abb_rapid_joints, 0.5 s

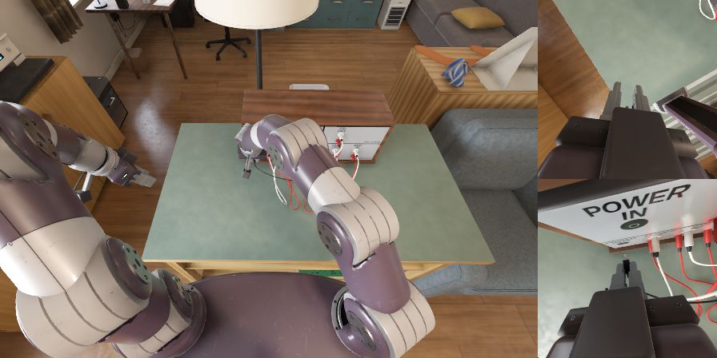R joints -29 49 23 62 -29 26 53, 608 54 87, 41 -1 -91, -1 -100 1, 10. L joints 37 1 34 100 33 44 -102, 417 340 236, 29 -25 -93, -65 -76 0, 24. Torso joints 722. Base. Head 0 55. Camera 41 2 790, 56 0 -83, 0 -100 0
T_ROB_R: MoveAbsJ [-29.1,49.4,23.3,61.9,-29.0,26.1,53.4], vmax, fine, tool0;
T_ROB_R: g_MoveTo 10.3;
T_ROB_L: MoveAbsJ [37.3,1.2,34.1,99.9,33.2,44.0,-102.2], vmax, fine, tool0;
T_ROB_L: g_MoveTo 23.7;
Set_torso [722.5];
Set_base [0.0,0.0,0.0];
Set_head [-0.1,55.0];

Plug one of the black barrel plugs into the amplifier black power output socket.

T_ROB_R: MoveAbsJ [-28.5,51.1,22.3,60.4,-28.1,26.2,51.9], vmax, fine, tool0;
T_ROB_R: g_MoveTo 0.5;
T_ROB_L: MoveAbsJ [37.3,1.2,34.1,99.9,33.2,44.1,-102.2], vmax, fine, tool0;
Set_base [-0.1,0.0,0.0];
